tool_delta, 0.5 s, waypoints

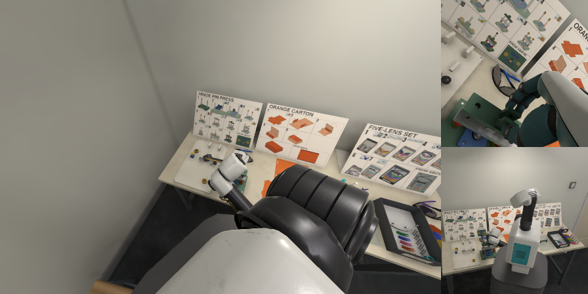R 64 601 369, 2 100 6, 32 -7 94, 17, tips 15 30 124, 23 63 125, 6 62 125, -10 43 56, -22 42 51. Base. Head -41 51. Camera 763, 0 78 63, 100 0 0

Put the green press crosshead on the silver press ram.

R500499511500500500485t501521493i498491496m500489496r500500500l500500500 B500500500
